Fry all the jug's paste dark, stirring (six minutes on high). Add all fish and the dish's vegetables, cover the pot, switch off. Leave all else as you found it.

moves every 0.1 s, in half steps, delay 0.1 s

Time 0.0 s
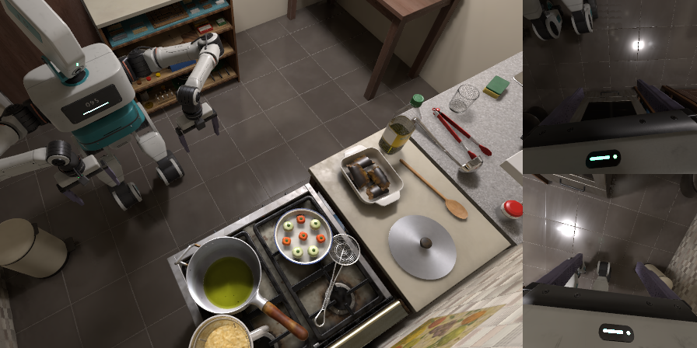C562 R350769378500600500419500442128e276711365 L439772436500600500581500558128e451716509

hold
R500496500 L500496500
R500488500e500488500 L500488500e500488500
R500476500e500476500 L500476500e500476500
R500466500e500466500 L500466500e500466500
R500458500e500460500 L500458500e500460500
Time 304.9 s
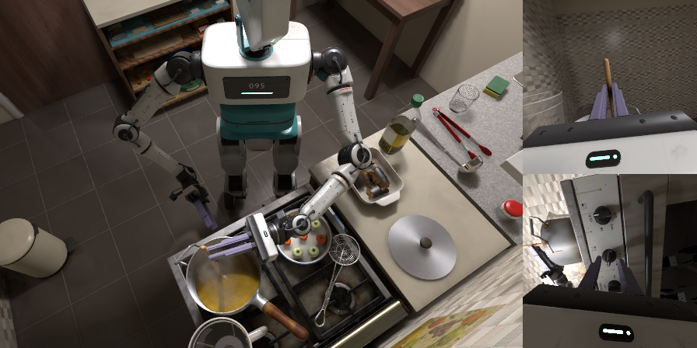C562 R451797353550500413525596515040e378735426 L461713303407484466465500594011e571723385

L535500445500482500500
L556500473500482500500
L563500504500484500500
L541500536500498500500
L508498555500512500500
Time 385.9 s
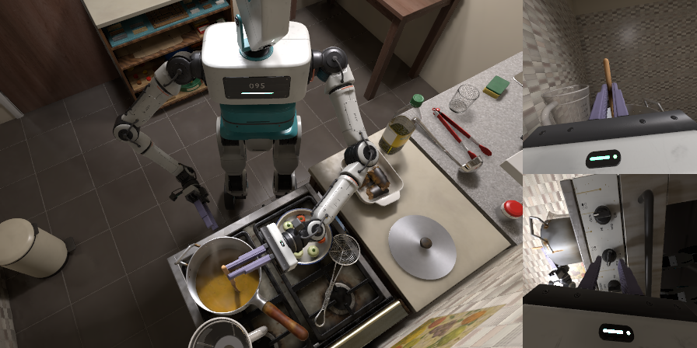C562 R451797353550500413525596515040e378735426 L476713295413484454453500588011e580722386

L449500531500518500500e476488484
L445500493e450482473
L463500459500500500500e443484477
L502498451500488500500
L540500460500482500500
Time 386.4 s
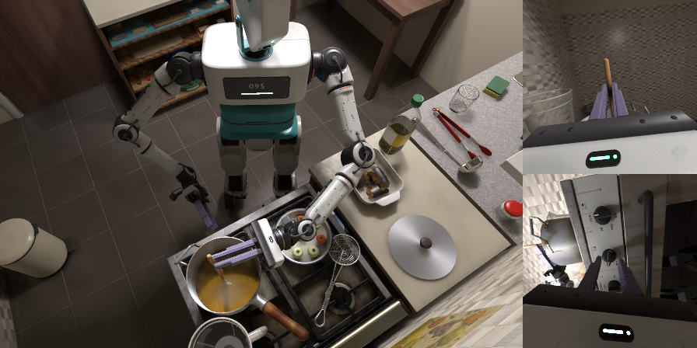C562 R451797353550500413525596515040e377735426 L466713298409484462462500592011e573719383

L556500495500486500500
L550500531500496500500
L522500557500506500500
L489500565500514500500
L457500552499514502500
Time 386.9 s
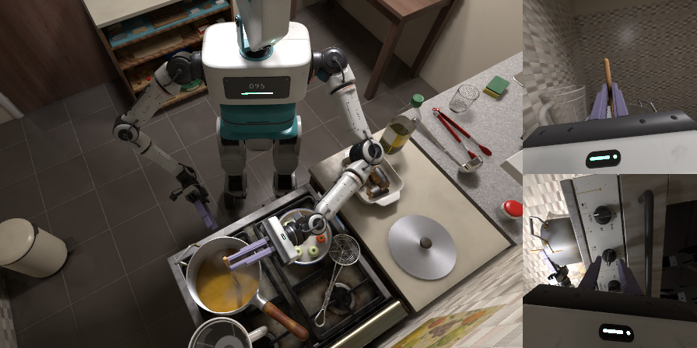C562 R451797353550500413525596515040e378735426 L476713300412485456455500589011e584722388

L439500529499512502500
L431500500500508500500
L435500474
L453500451
L472500435500496500500
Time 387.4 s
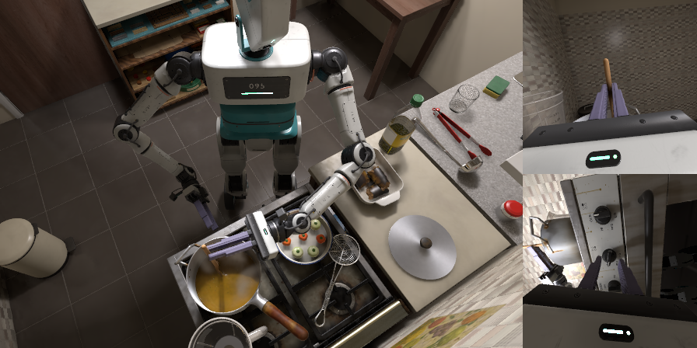C562 R451797353550500413525596515040e378735426 L461713305408484464464500593011e573722384

L498498430500492500500
L521500433501490498500
L545500443501488498500
L558500457500488500500e518490499
L569500478500490500500
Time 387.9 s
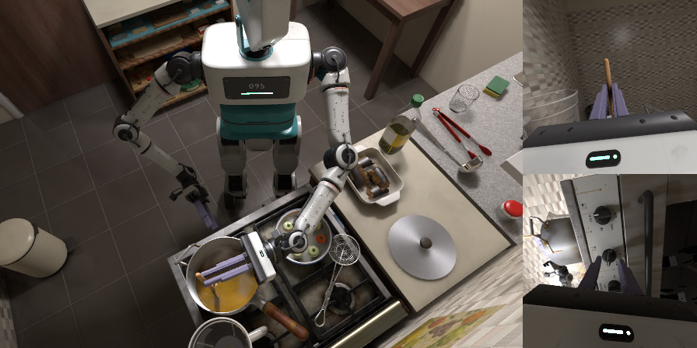C562 R451797353550500413526596515040e378735426 L462713288410485458458500591011e560717380

L573500501500494500500
L567500525500496500500
L556500544
L536500560499502502500
L518498568499506502500
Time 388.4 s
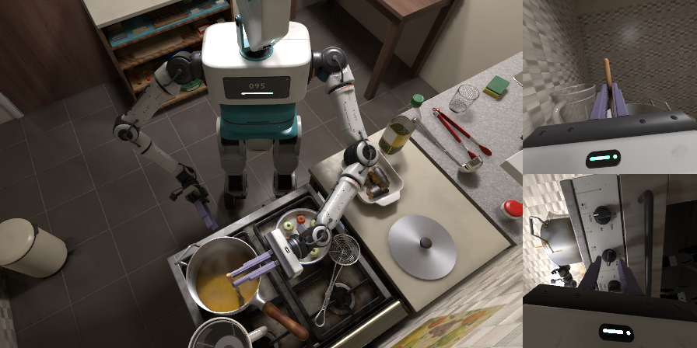C562 R451797353550500413525596515040e378735426 L480713290413485453452500588011e579719385

L496498569500508500500
L476500566500510500500
L454500555500510500500
L440500536500510500500
L430500513500510500500e456494476
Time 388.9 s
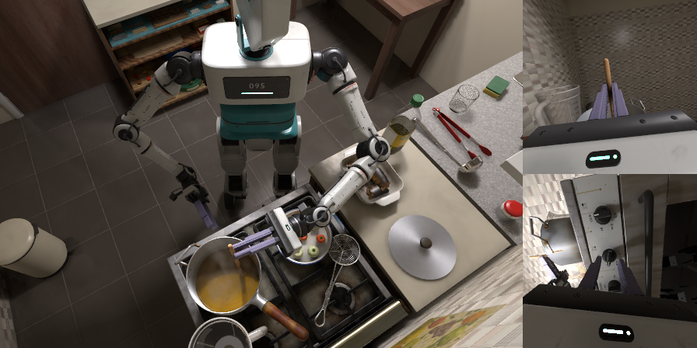C562 R451797353550500413525596515040e378735426 L479713306411485458457500590011e588723391

L430500491500508500500e441488470
L441500465500504500500e432486470
L457500446e429484473
L485500436500496500500e442482479
L512500434500490500500
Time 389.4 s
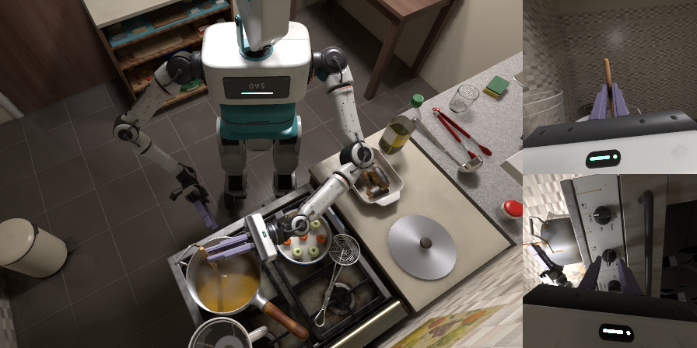C562 R451797353550500413525596515040e378735426 L461713302408484464464500593011e572720383

L541500447500486500500
L557500467500484500500
L543500485
L514500497500496500500
hold
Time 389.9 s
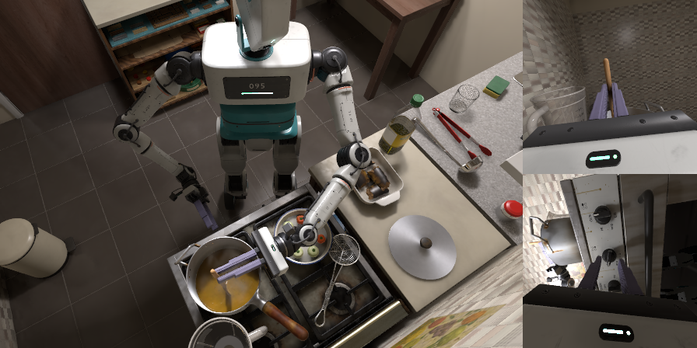C562 R451797353550500413525596515040e378735426 L470713291412484455455500589011e571719383

hold
hold
hold
hold
L520498521
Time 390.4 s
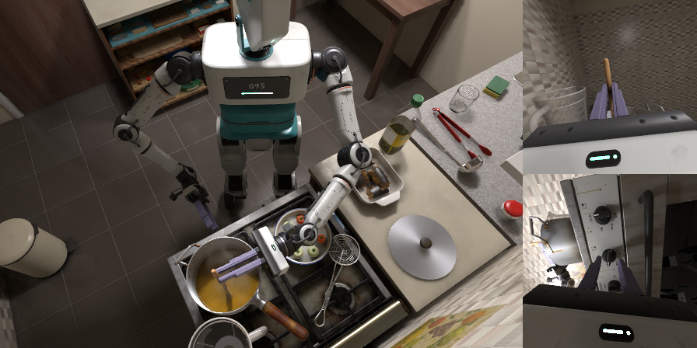C562 R451797353550500413525596515040e378735426 L469713291412484455454500589011e572720383

L534498544
L512500555500508500500
L475500550500518500500
L450502516500516500500
L448500479
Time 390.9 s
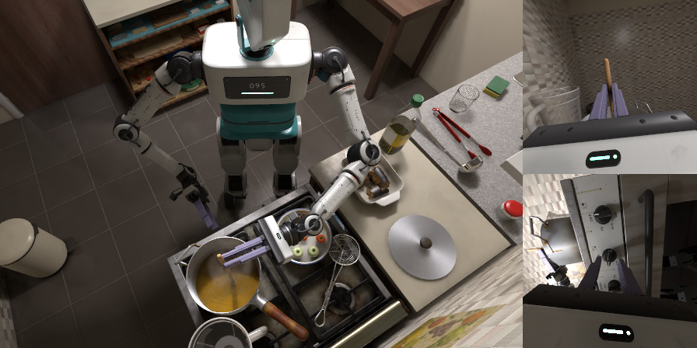C562 R451797353550500413525596515040e378735426 L471713301410485460459500591011e580721386

L476500452500494500500
L513500441500486500500
L547498459500484500500
L565498488500488500500
L565500522e571506522
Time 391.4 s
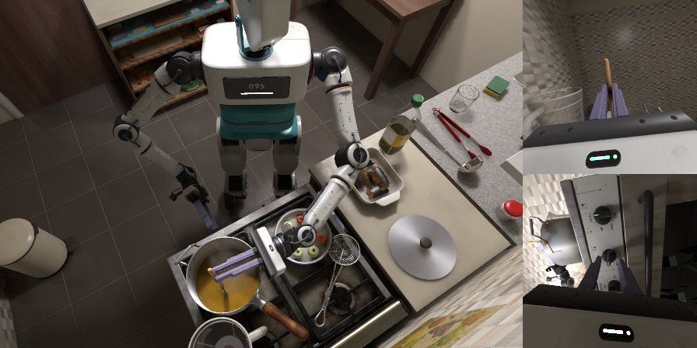C562 R451797353550500413526596515040e378735426 L469713291412484456455500589011e571720383

L548500547500502500500
L519500564500506500500
L493500571499510502500
L466500562499512502500
L446500547500512500500
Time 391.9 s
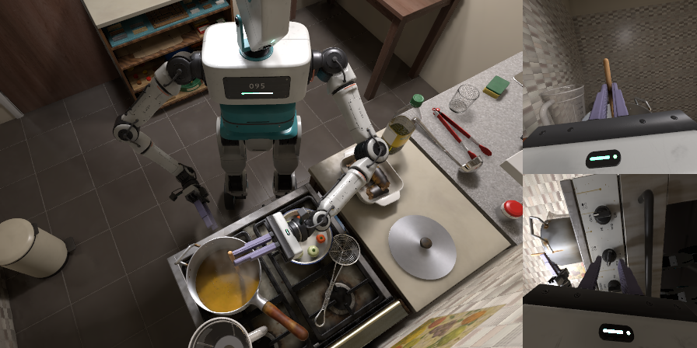C562 R451797353550500413525596515040e378735426 L479713302412485456455500589011e587722390

L433500527500510500500
L430500502500508500500
L434500477
L443500460
L461500443500498500500
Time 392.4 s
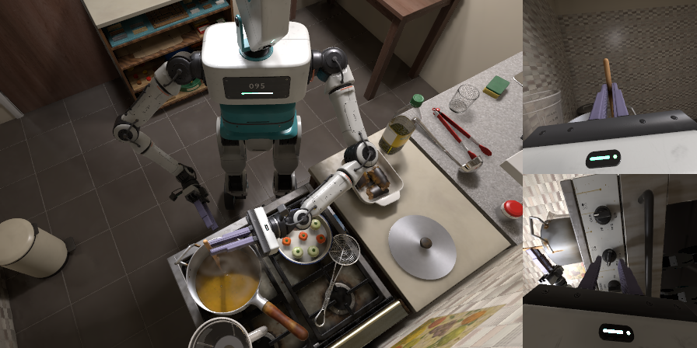C562 R451797353550500413525596515040e378735426 L461713308408484464464500593011e576723386

L480500432500494500500
L503500428500492500500
L525500433501490498500
L547500443501490498500e494480493
L560500459500490500500e519488497
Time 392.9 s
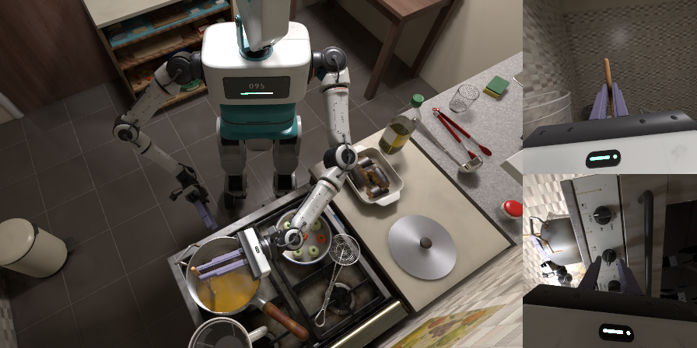C562 R451797353550500413525596515040e378735426 L458713291410484460460500592011e560717380

L568500480500490500500
L571500501500492500500
L566500524
L553500545
L534500561
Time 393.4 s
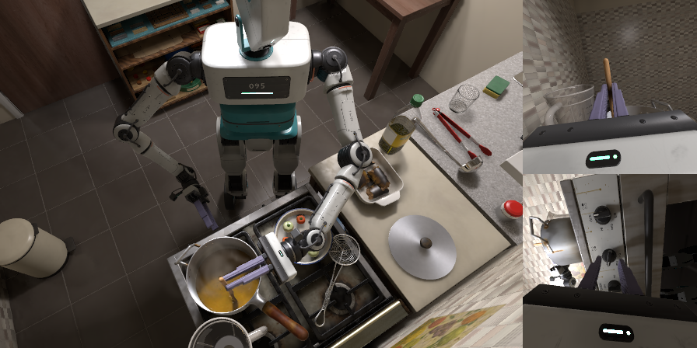C562 R451797353550500413525596515040e378735426 L476713287413485454453500588011e574718383

L511498569499504502500
L484498567499510502500
L461500558498512499500
L442502537500512500500
L432500513500512500500
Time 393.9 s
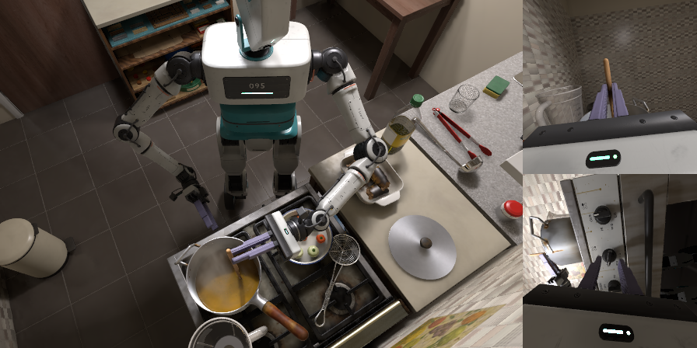C562 R451797353550500413525596515040e378735426 L476713304411484458458500591011e586722389

L438498482500508500500
L456500454
L487502441500494500500e453480479
L521500444500486500500e484488491
L548498472500484500500
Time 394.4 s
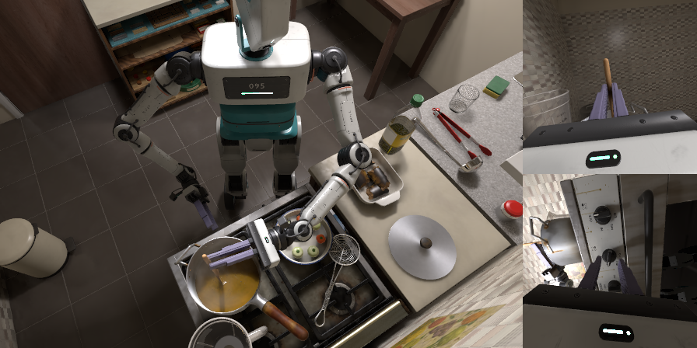C562 R451797353550500413526596515040e378735426 L464713298409484462462500592011e571719383

L556498505500486500500
L533500537500500500500
L497500555500514500500
L460500540500518500500
L438500509500514500500
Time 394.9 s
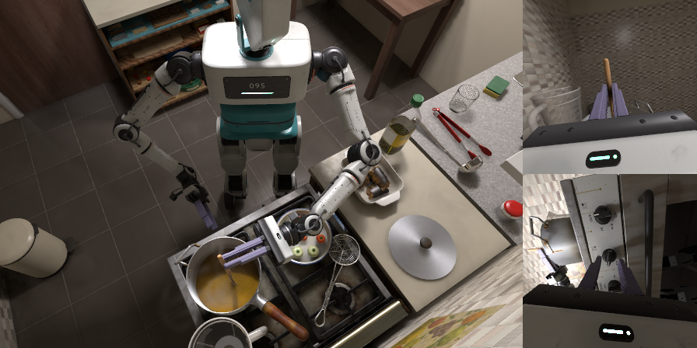C562 R451797353550500413525596515040e378735426 L472713301410484458458500591011e581721387

L445500471500504500500
L469500442500494500500
L503500434500488500500
L531500439500486500500
L556500458500488500500
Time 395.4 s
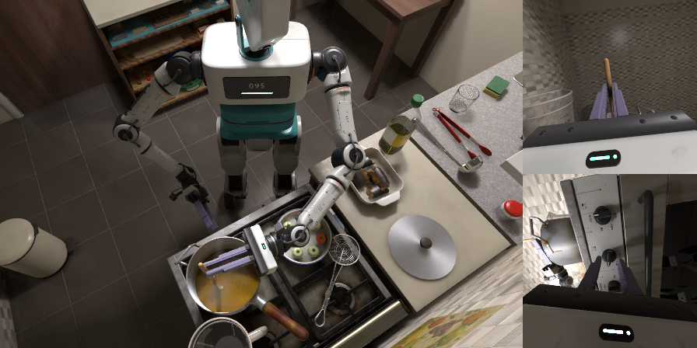C562 R451797353550500413526596515040e378735426 L462713293410484460460500592011e566718382

L568500482500490500500
L569500511500492500500
L561500536
L543498554500502500500e577506529
L523498565500506500500
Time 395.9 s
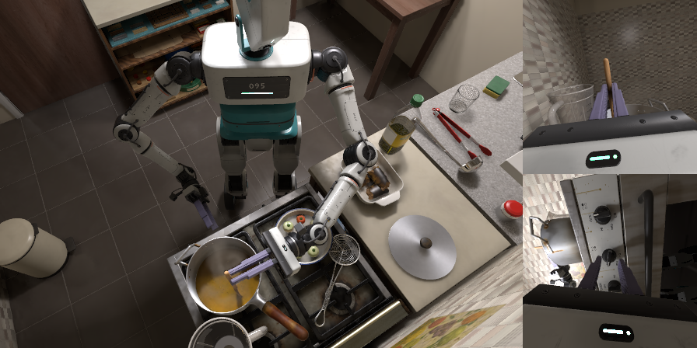C562 R451797353550500413525596515040e378735426 L479713291413484453452500588011e579721386

L499500571500510500500
L479500569500510500500
L456500556500510500500
L447500541500510500500
L463500522
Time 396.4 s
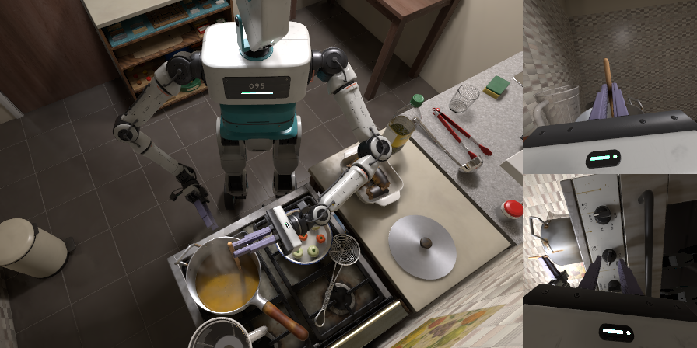C562 R451797353550500413525596515040e378735426 L477713309410485459458500591011e589723391

L486500507
L499500502499502502500
hold
L501500498500500500500
hold
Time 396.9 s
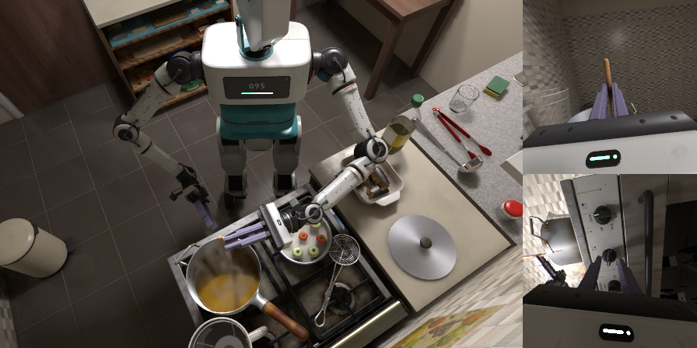C562 R451797353550500413525596515040e378735426 L472713311409484462461500592011e587723390

L500498500
hold
hold
L468500498500502500500
L438500492500506500500
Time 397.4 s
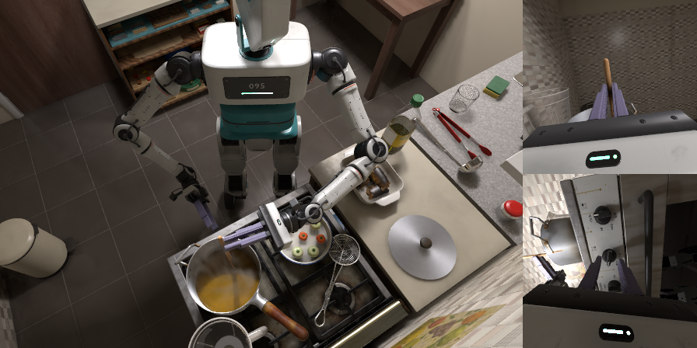C562 R451797353550500413525596515040e378735426 L472713311409484461461500592011e587723390

L432500477
L444502458
L463500442500498500500
L480500432500496500500
L504500431500492500500
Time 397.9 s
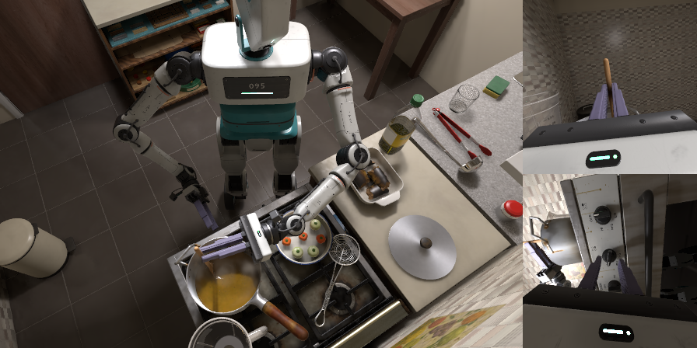C562 R451797353550500413525596515040e378735426 L457713303408484464464500593011e569721383

L526500435500490500500
L549500449500488500500e503484493
L562500465500488500500e532492500
L568500491501490498500e560508511
L567500516500492500500e576516520
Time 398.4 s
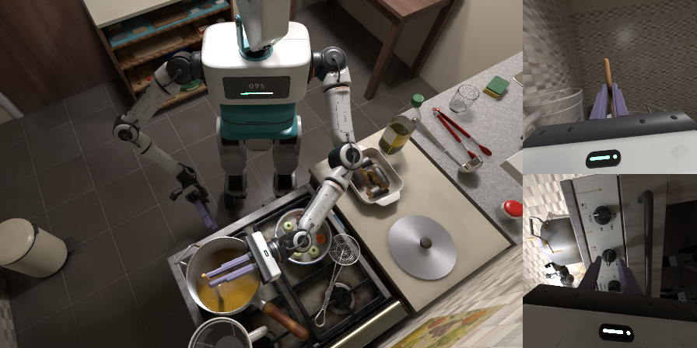C562 R451797353550500413526596515040e378735426 L464713288411484457457500590011e565717381

L554500541e579518528
L532502558500502500500e568518530
L500498565500510500500
L470498559500514500500
L446500532500516500500
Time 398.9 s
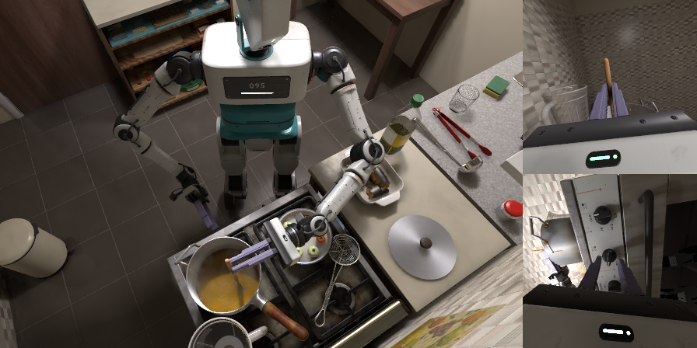C562 R451797353550500413525596515040e378735426 L477713299412485455455500589011e583721387

L439502501500514500500
L457500468500504500500
L488500445500490500500
L529500456500484500500
L554498483500484500500
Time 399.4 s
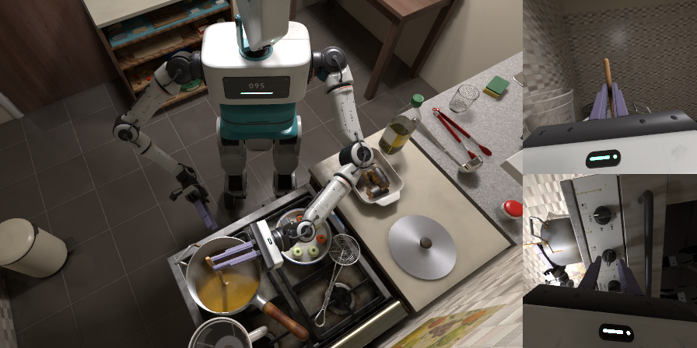C562 R451797353550500413526596515040e378735426 L466713297409484461460500592011e572719383

L551500523500494500500
L526500554500506500500
L489498560500512500500
L456500549500514500500
L437500522499512502500
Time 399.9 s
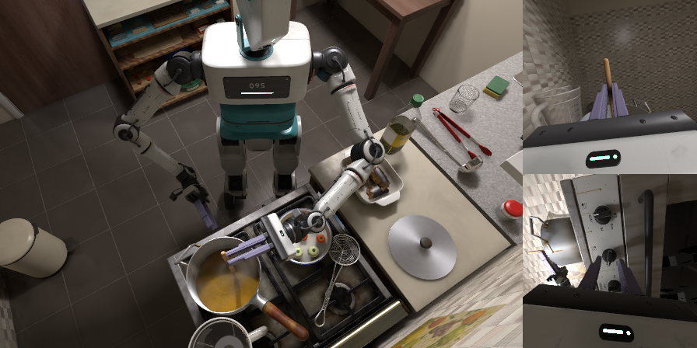C562 R451797353550500413525596515040e378735426 L474713303410485458458500591011e583722388

L432500492499508502500
L444500462500502500500e430480470
L461500441501496498500
L489498431501492498500
L513500430500490500500
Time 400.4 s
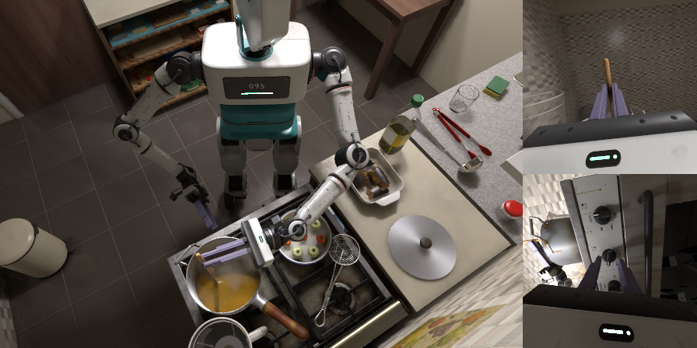C562 R451797353550500413525596515040e378735426 L459713301408484464463500593011e568719382

L539500440500488500500
L557500456500488500500
L568500476500490500500
L572502499500494500500
L566500523500496500500
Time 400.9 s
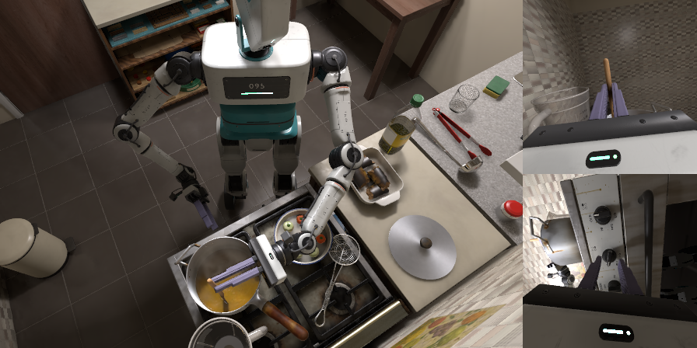C562 R451797353550500413525596515040e378735426 L470713285412484455454500589011e566717381

L557498540
L539500559500502500500
L520500568499506502500
L497500570499508502500
L477500566500510500500
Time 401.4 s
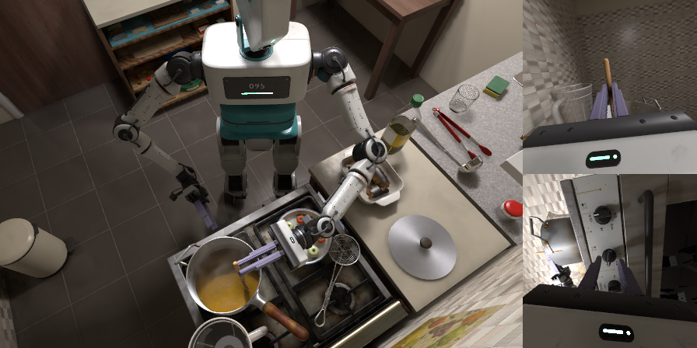C562 R451797353550500413525596515040e378735426 L483713297413484454454500589011e586721389

L456498556500510500500
L442500541500510500500e484498491
L432500520500510500500
L430498497500508500500
L435500474
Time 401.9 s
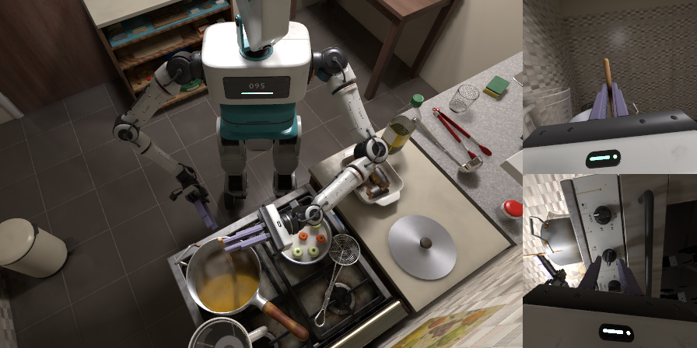C562 R451797353550500413525596515040e378735426 L470713310409484462462500592011e585722389

L448500453
L472502437500498500500
L495500431500494500500
L524500436500490500500
L546498450500486500500
